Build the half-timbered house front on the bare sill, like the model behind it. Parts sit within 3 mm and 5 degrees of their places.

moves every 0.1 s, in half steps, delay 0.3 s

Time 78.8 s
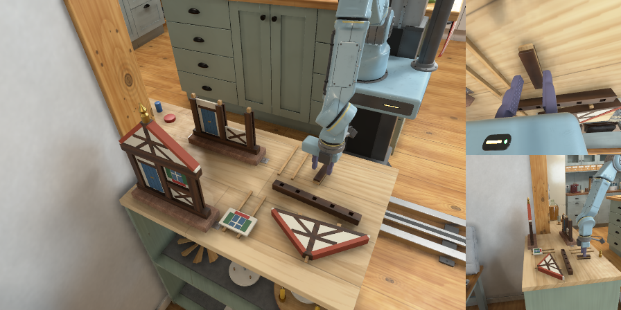C541 R560672418500600500582500442034e574550455

hold
hold
hold
hold
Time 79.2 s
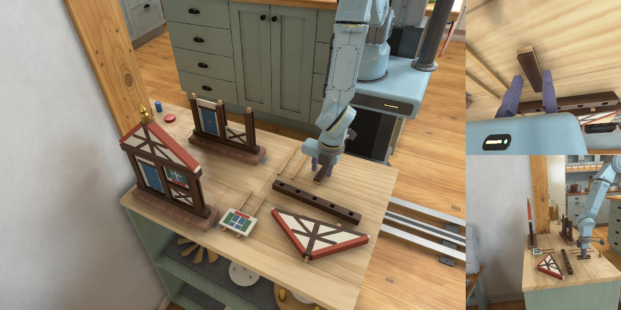C541 R560673418500600500582500442034e573551455

hold
hold
hold
R498486501499500503500
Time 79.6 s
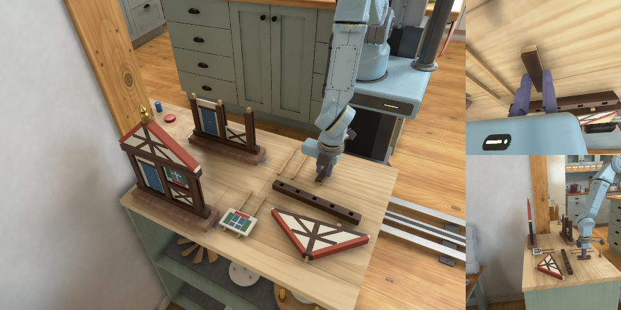C541 R560673418501600500582499442019e573551455

R495472504499496503500
R485460510495488504500
R470456516493480508500
R458446524492472511500
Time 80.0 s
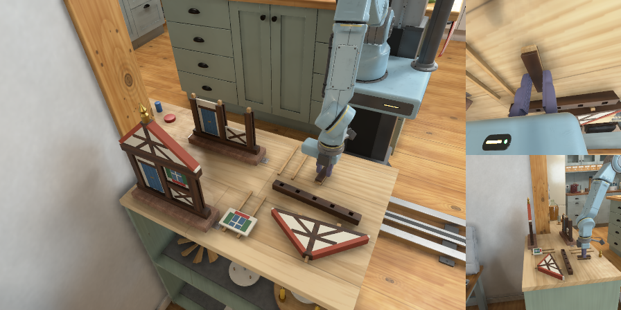C541 R559672418500600500582500442019e573550456

R452438529491466513500
R449434533489466514500
R450434535489466514500
R450434535489468514500
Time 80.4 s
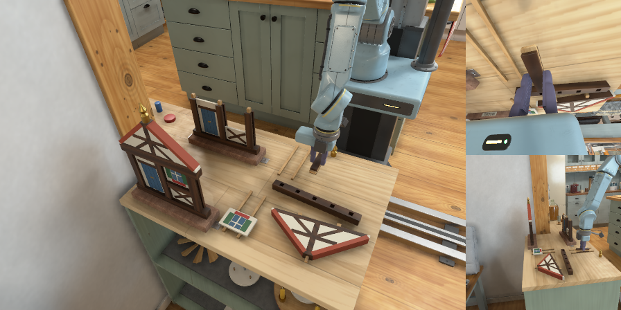C541 R554662421495600495589502454019e573542463

R451434537490468516500
R453434536490468516500
R455436535488468517500
R453438536487468519500
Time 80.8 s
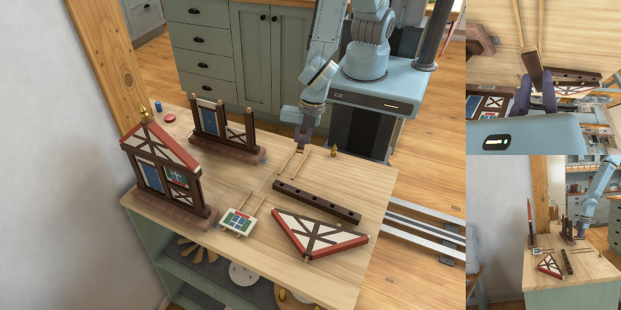C541 R543648429487598484597510478019e571531478

R455442535487470519500
R456448532488472521500
R457454531488472521500
R460460528486472522500
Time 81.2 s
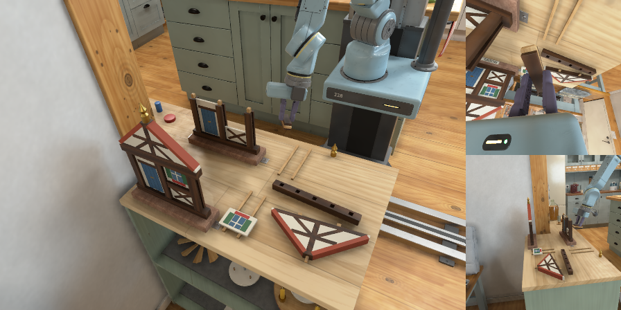C541 R532634437479594472598522501019e570523495

R458466529487474524500
R459474526488476526500
R461480521486476527500
R460488519486476527500
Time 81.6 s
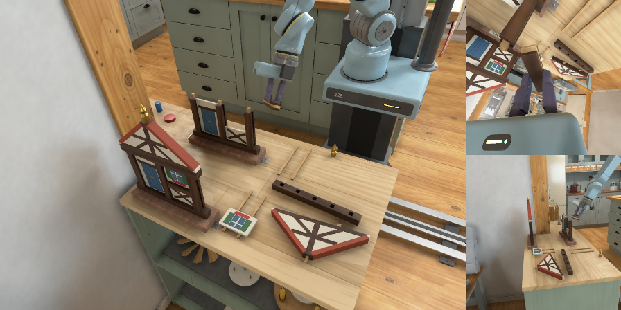C541 R523623443472586458590539519019e569519511

R460494519487478528500
R461502516487480528500
R464506513490480529500
R463510511490482531500
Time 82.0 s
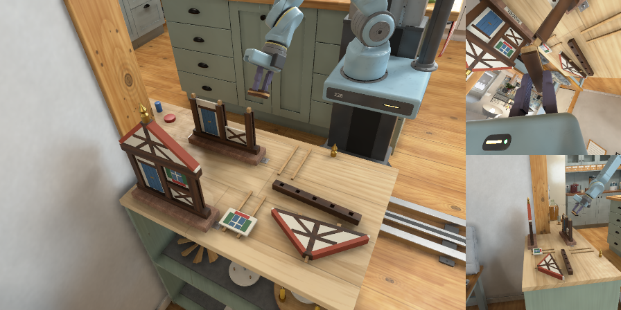C541 R514619448465575444576558530019e565520520

R462514509489482532500
R462520509489482532500
R464522508490484531500
R469524504492486530500
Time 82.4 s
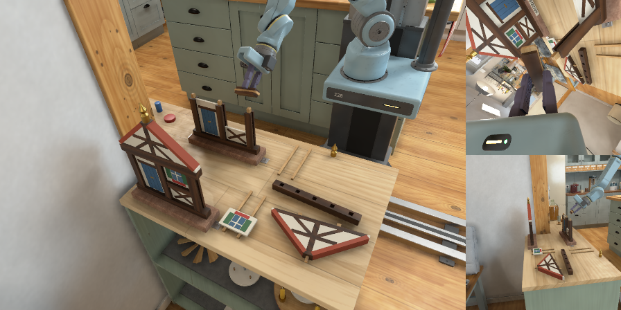C541 R506620451459561432556576534019e560523521

R475522503493488528500
R483518501494492520500
R489512501496496515500
hold
